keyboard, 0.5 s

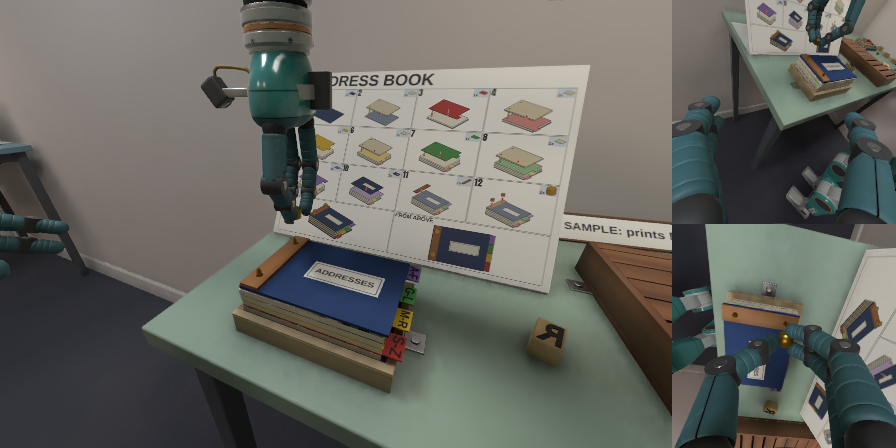R -49 114 276, 0 100 1, 18 -1 98, 5, tips 0 -12 145, 12 9 146, -12 10 146. L -284 125 198, 79 44 44, 57 -26 -77, 126, tips 0 75 145, 12 -74 147, -12 -74 147. Base. Head 6 27. Camera 231, 0 45 89, 100 0 0

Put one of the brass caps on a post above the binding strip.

R> a3 f5 w1 x5
